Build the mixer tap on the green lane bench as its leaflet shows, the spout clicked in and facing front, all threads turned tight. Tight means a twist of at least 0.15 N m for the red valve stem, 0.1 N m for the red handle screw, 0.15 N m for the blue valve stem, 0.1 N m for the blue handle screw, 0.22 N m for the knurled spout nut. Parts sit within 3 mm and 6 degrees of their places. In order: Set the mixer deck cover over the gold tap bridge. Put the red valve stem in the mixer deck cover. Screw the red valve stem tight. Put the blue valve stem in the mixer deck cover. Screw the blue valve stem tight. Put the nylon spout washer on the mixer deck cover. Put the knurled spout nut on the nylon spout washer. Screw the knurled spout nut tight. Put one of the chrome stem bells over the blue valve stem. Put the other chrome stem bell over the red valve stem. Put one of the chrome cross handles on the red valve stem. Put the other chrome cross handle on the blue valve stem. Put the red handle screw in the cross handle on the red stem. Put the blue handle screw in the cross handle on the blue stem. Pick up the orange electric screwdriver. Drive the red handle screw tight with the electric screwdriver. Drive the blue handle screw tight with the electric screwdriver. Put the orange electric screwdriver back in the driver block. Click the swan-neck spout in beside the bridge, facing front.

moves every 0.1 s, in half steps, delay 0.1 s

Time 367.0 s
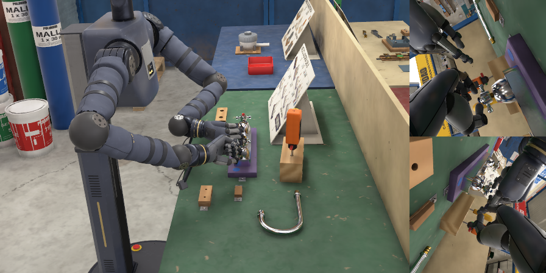C526 R517681583596525492509500600000t533578594i528610621m505540564r490537559l478537555e420622519 L519681621591520537461510591011t518471606i517434608m506457574r490460566l479461559e497661698

R507488510507518513500 L490476502509500506500e492508500
R507490513507520515500 L490474504506498506500e492510500
R507488513506522517500 L490474507506498506500e492510500
R507488513509526520500e527508501 L490474516503494508500e486516506
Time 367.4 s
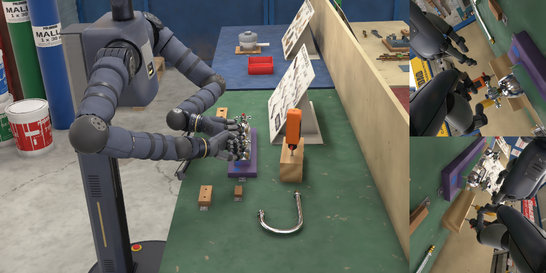C526 R519679584592535482521497598000t533578594i528610621m505540564r490537559l478537555e420625519 L517677622590521538460505592011t518471606i517434608m506457574r490460566l479461559e496663698

R510486515510532524500e538512504 L496474533497490514500e479524519
R512484517512536528500e545526508 L498478545492486517500e473530527
R513484521513540532500e554542513 L504480565486480523500e457546536
R516480521517546537500 L511482592476472533500e431562548
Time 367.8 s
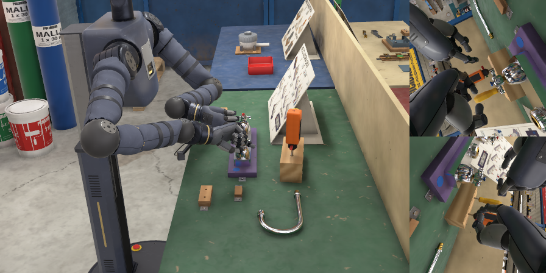C526 R520677586579551465543495590000t533578594i528610621m505540564r490537559l478537555e427628520 L516672628585531543454502589011t518471606i517434608m506457574r490460566l479461559e492667702

R517478522525550538500 L517486614468464539500e434554553
R516478521529552536500 L519488621464460540500e455532552
R514480517532554531500 L519488621462458539500e468518550
R516480513534556528500 L520488620460458539500
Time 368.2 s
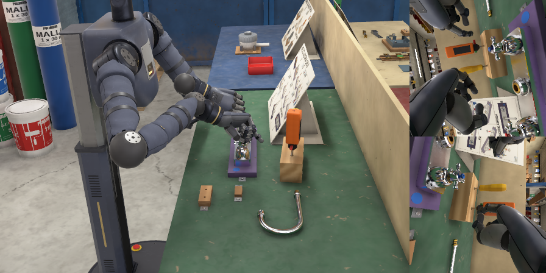C526 R523673590547575454573496568000t533578594i528610621m505540564r490537559l478537555e443640526 L518670650560562551433503574011t518471606i517434608m506457574r490460566l479461559e479678713

R514478508539556524500 L519488621457460536500
R513480507540554519500e549516533 L519490624454460530500
R513480507541554515500e537510525 L517490626451458525500
R513480507543554511500 L516490627449458523500e457510550
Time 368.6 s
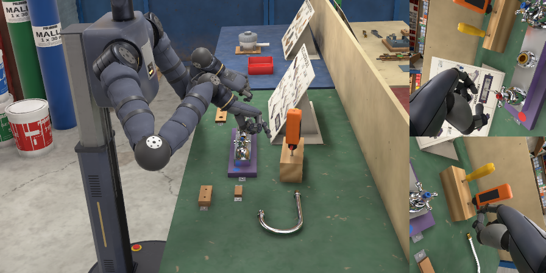C526 R525670593515593465594497533000t533578594i528610621m505540564r490537559l478537555e456646534 L521669676526589539414503550011t518471606i517434608m506456574r490460566l479461559e471681723

R511482506542554505500 L516492627448460519500
R510482504544554501500 L516492630446460515500
R507482504544554495500 L513494630445458511500e447504549
R504484504544554492500 L512496629445458505500e440490581
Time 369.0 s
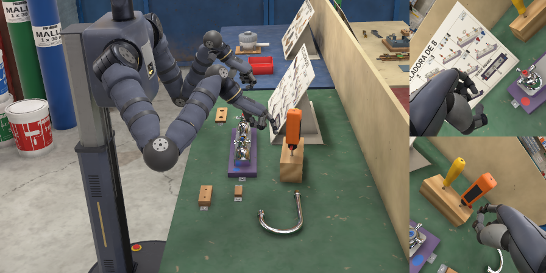C526 R527666595503600494600497492000t533578594i528610621m505540564r490537559l478537555e459650538 L524667702503600505402502522011t518471606i517434608m506456574r490460566l479461559e461684732

R504484507542554488500 L512496629448460502500e431482591
R503484508539556482500 L509496626450464499500e437486562
R503484508536554477500 L507496610459470499500
R502486507536554474500 L505500592469478498500
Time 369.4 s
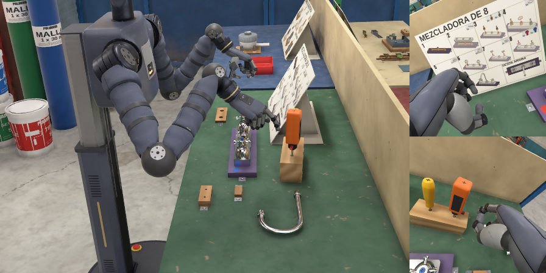C526 R528662598515596523588497452000t533578594i528610621m505540564r490537559l478537555e457657542 L527666728504594466400502492011t518471606i518434608m506457574r490460566l479461559e448681748

R503488508534554471500 L507500568480484497500
R502490510531554468500 L505502544489490500500
R500488514526554464500 L502500524494496500500
R502488516522554463500 L500500511
